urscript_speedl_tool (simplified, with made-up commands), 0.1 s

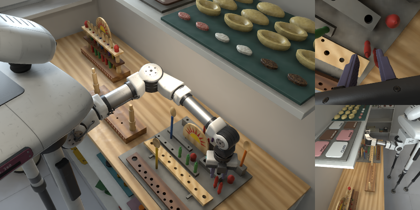R 240 997 653, 1 100 0, 99 -1 -12, 32. Base. Camera 1101, 0 69 72, 100 0 0

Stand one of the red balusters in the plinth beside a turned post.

speedl(in_tool([0.000, 0.003, 0.119, 0.00, 0.00, 0.00]), a=5)
rq_move(181)
set_base([0.000, 0.000, 0.00])
